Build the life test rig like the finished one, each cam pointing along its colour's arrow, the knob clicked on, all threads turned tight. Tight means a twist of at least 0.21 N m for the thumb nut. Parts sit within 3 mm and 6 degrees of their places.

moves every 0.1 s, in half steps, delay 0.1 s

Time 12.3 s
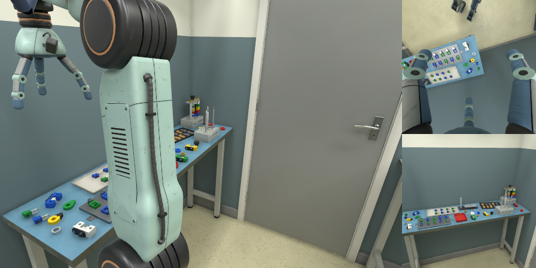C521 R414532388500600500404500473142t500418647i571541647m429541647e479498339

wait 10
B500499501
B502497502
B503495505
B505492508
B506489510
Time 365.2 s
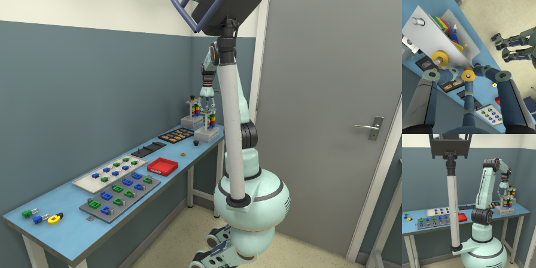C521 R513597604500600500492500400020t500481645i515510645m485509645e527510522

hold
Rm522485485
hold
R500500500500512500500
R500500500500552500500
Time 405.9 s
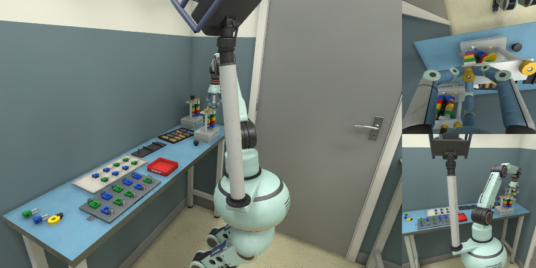C521 R526597629500600500402500478020t500482645i515508644m484510645e532524543

R502498500500610500500t500517491
R502498500500610500500
R502498500500612500500
R502498500500610500500
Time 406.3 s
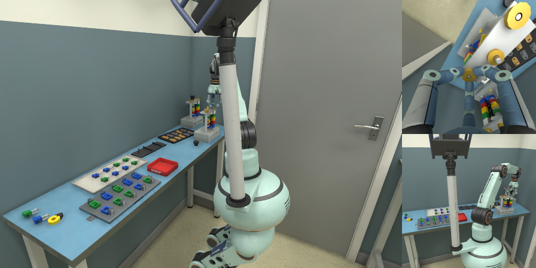C521 R526597629500600500418500557020t500482644i515508644m484510645e532523543

R502498500500610500500
R502498500500610500500
R502498500500612500500i474491484m524484483
R504498500500612500500
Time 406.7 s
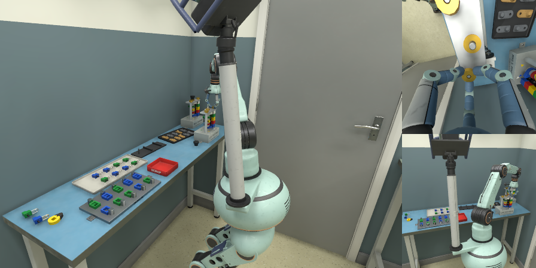C521 R526597629500600500486500599020t500482644i515508644m484510645e532523543

R504498500500610500500
R504498500500612500500
R504498498500614500500
R504498498500612500500
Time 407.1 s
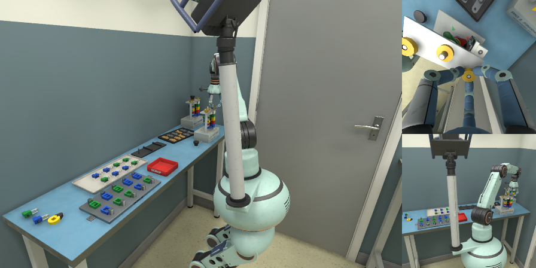C521 R526597629500600500564500577020t500482644i515508644m484510645e532523543

R504498498498610500500
R504498498498612500500
R504498498500610500500
R502498496500610500500i473492483m524484483
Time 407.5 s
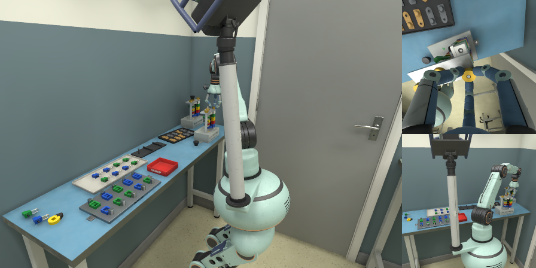C521 R526597629500600500600500506020t500482645i515507644m484510645e532524543

R502498496500614500500
R502498498500612500500
R502498498500610500500
R500498498500612500500i472495484m523482483
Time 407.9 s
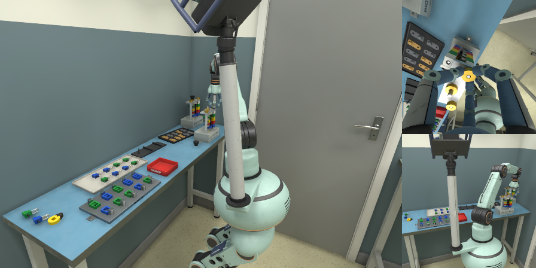C521 R526598629500600500572500431020t500482644i516505644m486512644e532524543

R500498498500606500500
R500500500500468500500t500516492i471499484m521478483
Ri470500484m520476482
Ri471499484m520477483
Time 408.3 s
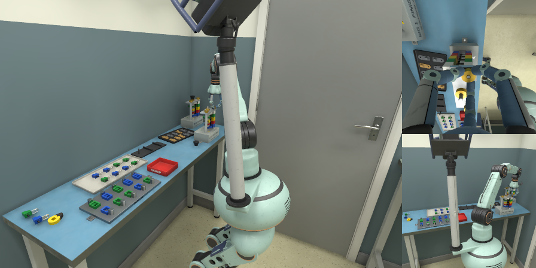C521 R527598629500600500567500425020t500482644i514507644m483510645e532524543

Ri474497485m524481482
hold
R496500496500506500500
R496500496500522500500
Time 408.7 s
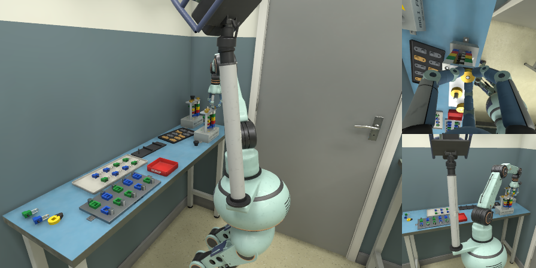C521 R527598629500600500567500426020t500482644i513507643m482510645e532524543

R496500496500536500500
R496500496500542500500
R496500498500544500500t500515492i474498485m524479481
R498500498500544500500i473500485m524477480
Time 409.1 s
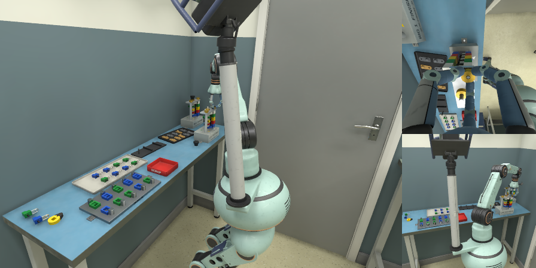C521 R526598629500600500544500410020t500482644i515505644m484513645e532524543

R498500498500536500500
R498500498500522500500t500515493i472502485m522476481
Rm521475482
hold
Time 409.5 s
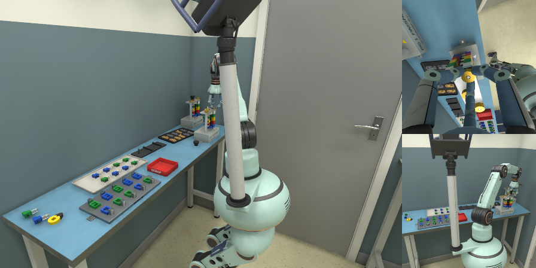C521 R527598629500600500530500404020t500482645i515504644m485513645e532524543

hold
Rt500509496i482500492m515487491
Rt500502499i497500499m503497499
Rt500498500i501501500m499501500
Rt500498500i501502500m498500500
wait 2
R498500500500484500500
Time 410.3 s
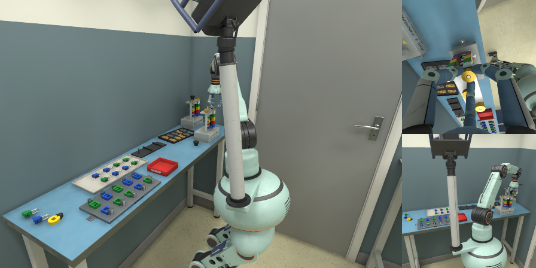C521 R526598629500600500529500404025t500479645i518505644m483514645e532523543

R498500500500438500500
R500500500500400500500i498501499
R500500500500386500500i498500499
R500500500500384500500
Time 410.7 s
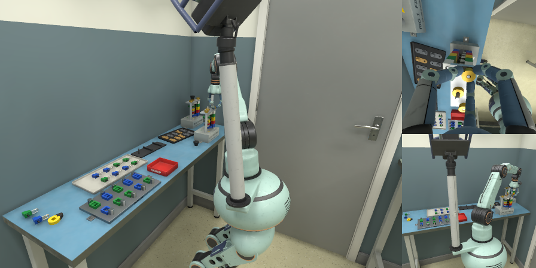C521 R526598629500600500580500440025t500479645i517507644m483514645e532524543

R500500500500384500500i498499499
R500500500500382500500i498498499
R500500500500382500500i498497499
R500500498500384500500t500497501i503504502m499496501
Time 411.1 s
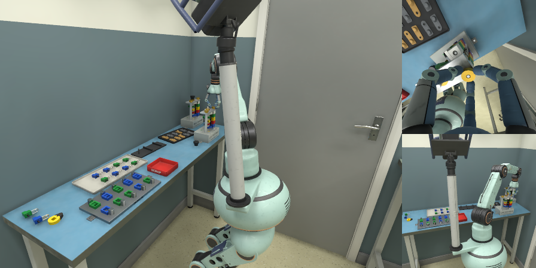C521 R526598629500600500597500522026t500479645i517507644m483514645e532524543

R500500498502384500500i504505503m499496502
R500500500500400500500m500497501
R500498500500446500500i502502501m502498501
R500500500500482500500m504498500
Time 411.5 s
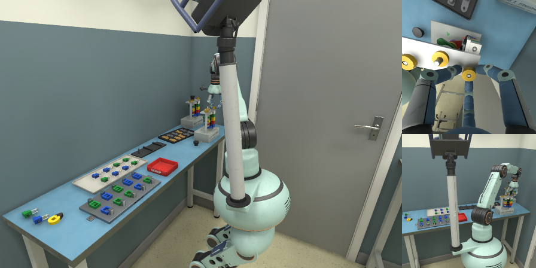C521 R526597629500600500563500578030t500476646i521512647m482510646e532524543

R500500500i499500500m502499500
Rt500508497i489494495m510495495
Rt500517493i478487488m520488487
Rt500524488i470483480m529483478
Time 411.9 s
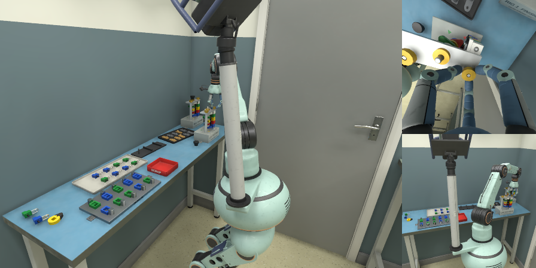C521 R526598629500600500562500579022t500480645i516510645m485509646e532524543

R500500500500508500500t500520490i475485483m527485480
R500498500500528500500m527486481
R498498500500544500500t500520489i474485482m527486480
R498498500500550500500i473487482m526485481
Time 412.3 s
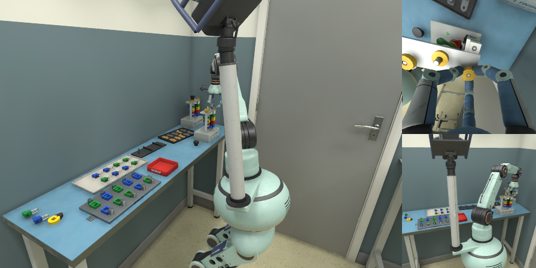C521 R526598629500600500575500566020t500480645i518507645m487509645e532524543

R498498502500550500500i471488482
R498498502500552500500i470490481m523481481
R500498500500552500500t500516492i475495486m518482485
R500498500500550500500t500512494i478500490m514482488
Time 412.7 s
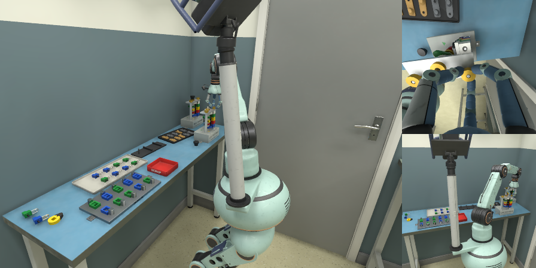C521 R526598629499600500594501535020t500481644i518503644m489513645e532524543

R500498500500550500500t500515493i475500488m516478486
R500498500500552500500t500517491i471500485m517475483
R502498498500548500500t500520489i468499482m519472480
R502498498500534500500i468500483m518470480
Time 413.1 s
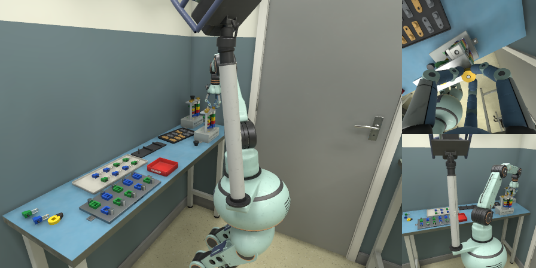C521 R526598629499600500600501499019t500480645i514507644m491515644e532524543

R500498498500522500500i473495484m516470481
R498498494500518500500i476496486m516469481
R497498492500516500500m516468480
R498498494500516500500
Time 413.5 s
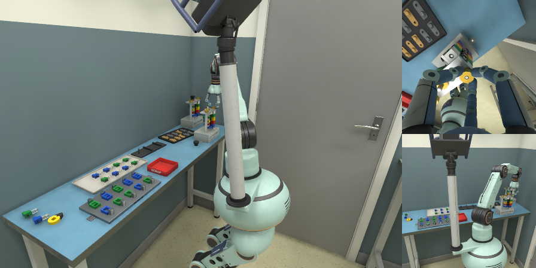C521 R527598630499600500599501484017t500480645i512506643m491514644e532524543

R496498494500522500500t501522488i477498487m514467480
R495498492500536500500
R495498492498540500500i478500488m513465480
R495498492498532500500
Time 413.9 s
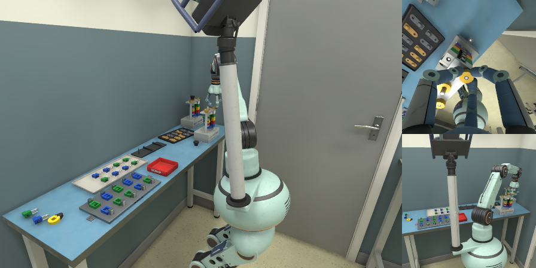C521 R527598630499600500593501463017t500480645i512504643m493515644e532524543

R493498492500522500500t501523487i477503489m511464480
R494496494500518500500
R494496494500518500500
R498498498500500500500t501523487i476504488
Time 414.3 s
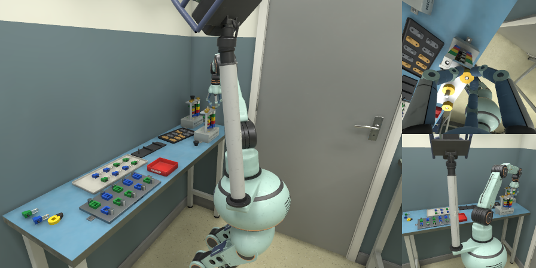C521 R527598630499600501586501450017t500481644i513504643m494516643e532524543

hold
R498498496
Rt501522487i477505488
hold
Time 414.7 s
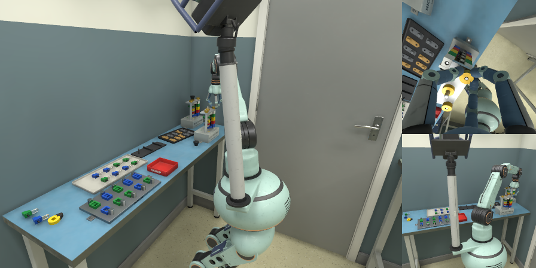C521 R527598630499600501588501453017t500480645i504513641m494515643e532524543

Rt501521489i488494493m511465481
R496498498500496500500t500511495i496495497m506482492
R496496500500490500500t500501500i502497500m500501500
R496496500500490500500t500498500i503499500m498502500
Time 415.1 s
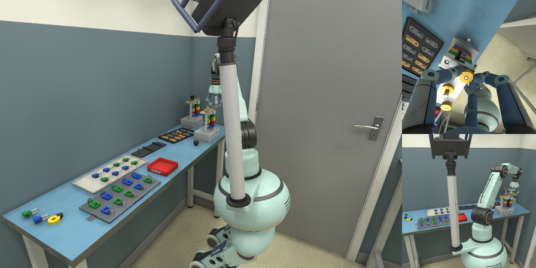C521 R527598630499600501590501455020t500479645i504515641m493515644e532524543

Rt500497500i504500500m497502500
R498496498
hold
R498498500t500502500
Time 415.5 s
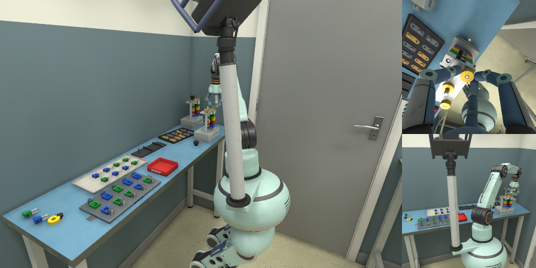C521 R527597630499600501591501458025t500476645i508515641m491518644e532523543

R500498500m499499500
R500490500500488500500
R500478500500468500500m499498500
R498464496500448498500
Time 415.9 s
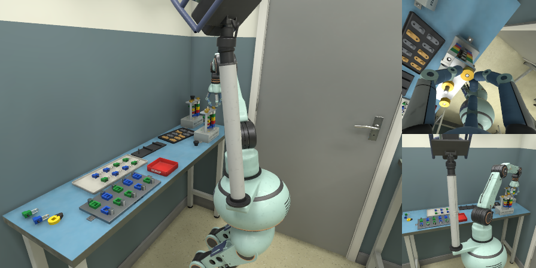C521 R527595630499600501595501468024t500478645i508515641m490517644e532523543

R495454490500430498500t500499501i507499503m493499502
R488460479500420500500t500496501i512500504m490499502
R481474463500416500500t500495501i513499504m489498502
R474488454500416500500i510500503
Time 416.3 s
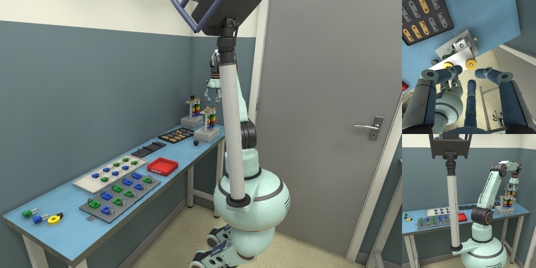C521 R524587625499600501597500523032t500475646i517514645m481515646e531519538

R474496450500416498500m495499501
R474500450500416498500i503500501
R472500450500416500500
R472502450500422500500
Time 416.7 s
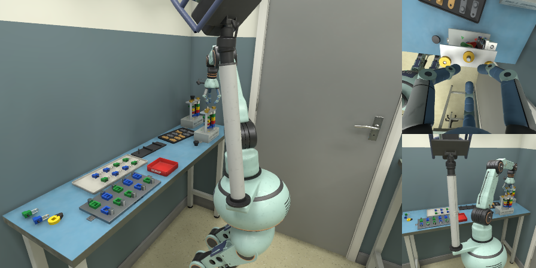C521 R519586614500600501565499576038t500473646i523514646m477514647e529513528

R472506450498430500500i501500500
R479514459498454500500
R484524471500480500500
R491526485
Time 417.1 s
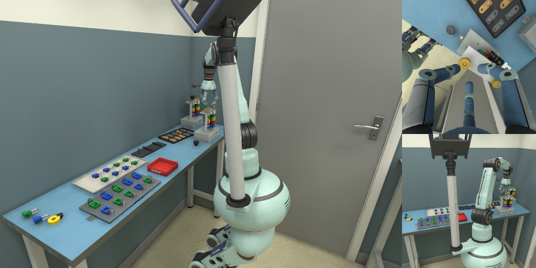C521 R514589605499600501535499594039t500473646i524514646m477514647e528509521

R498522494
R500514498498500500500
R500508500
R500504500
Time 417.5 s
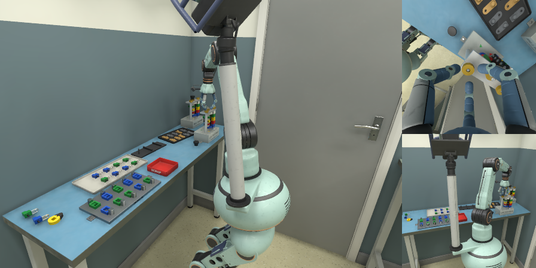C521 R513593604499600500534500594039t500473646i524514646m477514647e527509521

hold
hold
hold
R500504500
R498508500
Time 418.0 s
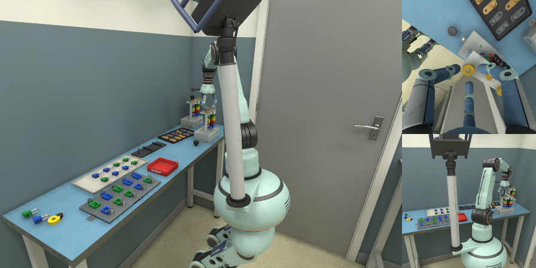C521 R513593604499600500535500594039t500473646i524514646m477514647e527509521

R498514498
R498518496t500505500i495497500m505496500
R498516498t500503500i498498499m503498499
R498510498t500509497i488493495m512492495
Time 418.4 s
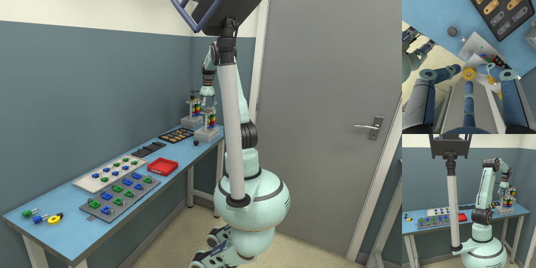C521 R513597604499600500535500594032t500476646i521512646m479512647e527510522

Rt500504500i496498500m505497500
Rt500503501i498499501m500500501
R500500500t500498501i501501501m501500500
Rt500508496i489494494m512493493
Rt500514492i482490489m520489488
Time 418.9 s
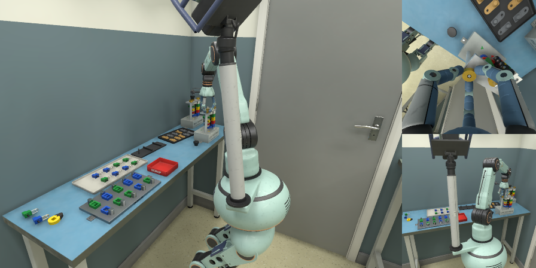C521 R513597604499600500535500594026t500479646i518510646m482511646e527510522

Rt500507497i490494495m512493494
R500498500500502500500t500509496i487493493m515492492
R500498500500520500500t500511495i485492492m518490490
R500498500500540500500
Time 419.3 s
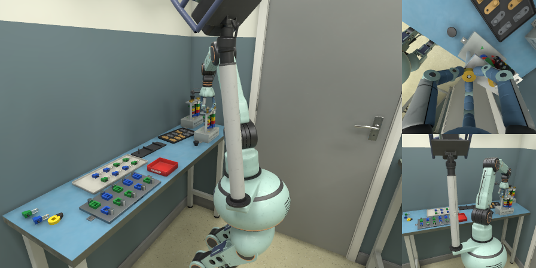C521 R513597604499600500537500593022t500481645i516509644m483510645e527510522

R498498500500548500500m517490490
R498498500500548500500i483494492
R500498500500548500500i483496492m515487491
R500498498500550500500t500512494i479497490m517483488
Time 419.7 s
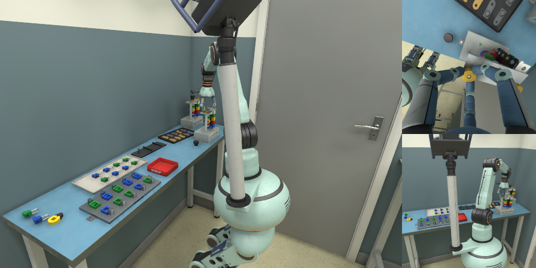C521 R513597604500600500566500575021t500482644i517505644m486513645e527510522

R500498498500550500500t500514493i476497488m518480486
R500498500500548500500t500516491i473497485m519477483
R500498500500550500500i472499485m518476483
R500498498500548500500i472501485m517474483
